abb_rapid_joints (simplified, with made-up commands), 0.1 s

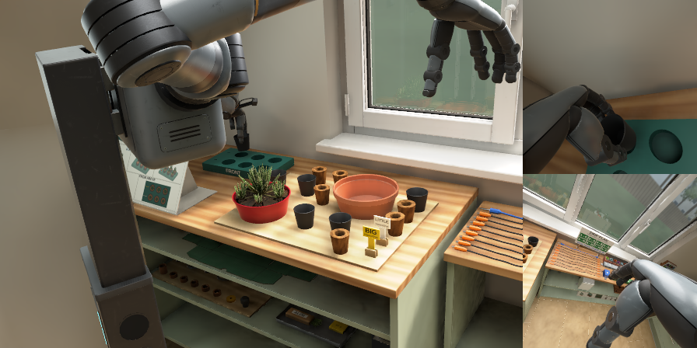R joints 87 146 -72 136 112 -60 12, 383 -448 1324, 0 0 -100, 100 0 0, 96, tips 17 -13 122, 29 106 123, 6 107 125, -18 107 121. L joints 40 80 -91 63 53 -27 96, 496 715 906, 0 -1 -100, -47 -88 1, 49, tips 17 -8 123, 26 -73 124, 6 -72 125, -13 -42 56. Torso joints 808. Base. Camera -189 -998 1520, 37 84 -39, 89 -44 -10
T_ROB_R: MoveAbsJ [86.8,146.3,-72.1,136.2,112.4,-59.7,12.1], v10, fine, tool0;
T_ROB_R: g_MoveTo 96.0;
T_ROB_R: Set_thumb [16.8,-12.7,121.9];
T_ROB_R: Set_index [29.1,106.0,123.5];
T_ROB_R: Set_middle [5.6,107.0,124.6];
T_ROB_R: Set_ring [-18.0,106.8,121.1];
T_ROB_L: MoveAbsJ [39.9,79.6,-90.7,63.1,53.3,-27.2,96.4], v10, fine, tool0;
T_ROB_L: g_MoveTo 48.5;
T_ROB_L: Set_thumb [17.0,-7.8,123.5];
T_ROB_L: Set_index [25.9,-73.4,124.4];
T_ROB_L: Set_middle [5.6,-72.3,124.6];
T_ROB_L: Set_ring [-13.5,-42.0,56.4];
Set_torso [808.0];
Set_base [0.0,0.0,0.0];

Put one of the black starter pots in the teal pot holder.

T_ROB_R: MoveAbsJ [86.8,146.2,-72.1,136.2,112.4,-59.8,12.2], v10, fine, tool0;
T_ROB_R: Set_index [29.1,105.9,123.5];
T_ROB_L: MoveAbsJ [39.7,79.0,-90.7,62.4,52.4,-27.3,97.0], v30, fine, tool0;
T_ROB_L: g_MoveTo 33.8;
T_ROB_L: Set_thumb [17.4,-18.0,123.2];
T_ROB_L: Set_index [26.0,-68.5,123.6];
T_ROB_L: Set_middle [5.6,-66.3,122.8];
T_ROB_L: Set_ring [-13.3,-42.0,56.3];
